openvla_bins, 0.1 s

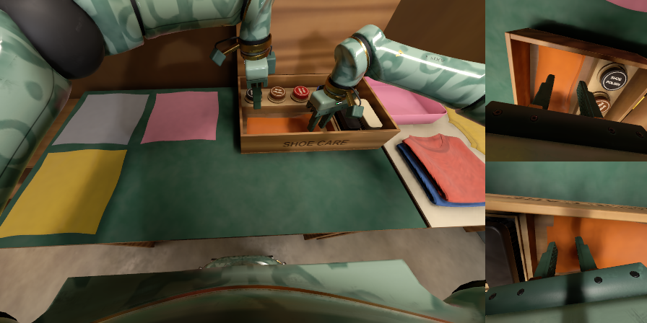R 232 -113 508, -1 50 87, -94 30 -18, 31. L 40 -178 460, 10 50 86, -2 -86 51, 39. Base. Head -3 60. Camera 1198, 0 -50 -87

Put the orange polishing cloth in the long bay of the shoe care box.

127 133 128 129 135 138 79 128 128 128 128 128 128 90 128 128 128 128 128
